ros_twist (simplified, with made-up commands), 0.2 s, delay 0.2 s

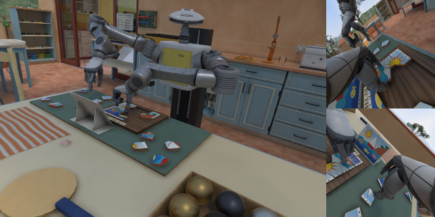R 590 -189 116, 0 0 -100, 95 30 0, 39, tips 12 13 134, 16 89 136, 7 47 80, -11 43 71. L 575 -10 49, 0 -18 -98, 9 98 -17, 37, tips 12 -13 134, 16 -86 136, 7 -47 80, -11 -43 71. Base. Camera 1250 690 444, -77 -52 -37, -58 81 8

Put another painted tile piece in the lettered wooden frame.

right_twist: {linear: {x: -0.088, y: -0.243, z: -0.006}, angular: {x: 0.00, y: 0.00, z: -0.11}}
right_gripper: {position: 0.040}
right_thumb: {thumb_x: 0.001, thumb_y: -0.006, thumb_z: 0.000}
right_index: {index_x: 0.000, index_y: 0.000, index_z: 0.000}
right_middle: {middle_x: 0.000, middle_y: 0.000, middle_z: 0.000}
right_ring: {ring_x: 0.000, ring_y: 0.000, ring_z: 0.000}
left_twist: {linear: {x: 0.083, y: 0.164, z: 0.039}, angular: {x: 0.08, y: -0.03, z: 0.17}}
left_gripper: {position: 0.041}
left_thumb: {thumb_x: 0.000, thumb_y: 0.000, thumb_z: 0.000}
left_index: {index_x: 0.000, index_y: 0.000, index_z: 0.000}
left_middle: {middle_x: 0.000, middle_y: 0.000, middle_z: 0.000}
left_ring: {ring_x: 0.000, ring_y: 0.000, ring_z: 0.000}
cmd_vel: {linear: {x: 0.000, y: 0.000}, angular: {z: 0.00}}
